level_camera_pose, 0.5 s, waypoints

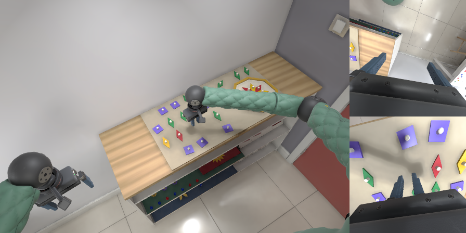R 33 918 606, 0 100 0, -85 0 -53, 23. L -377 667 185, 0 100 0, -83 0 -55, 110. Base. Camera 990, -6 82 57, 100 8 0
R508729402500600500415500447023 L406667296500600500417500445110 B500500500

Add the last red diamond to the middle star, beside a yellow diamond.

R487735391500600500420500440023
